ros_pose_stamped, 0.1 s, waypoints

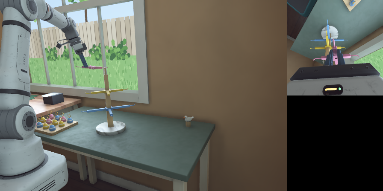R 577 162 396, 22 -19 -96, 65 76 0, 13. Camera -278 -691 487, 84 48 -24, 48 -88 -5
pose: {position: {x: 0.5773, y: 0.1618, z: 0.3964}, orientation: {x: 0.342, y: 0.928, z: -0.050, w: 0.138}}
gripper: {position: 0.0128}

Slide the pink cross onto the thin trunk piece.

pose: {position: {x: 0.5888, y: 0.0964, z: 0.4110}, orientation: {x: 0.372, y: 0.907, z: -0.077, w: 0.181}}
gripper: {position: 0.0082}
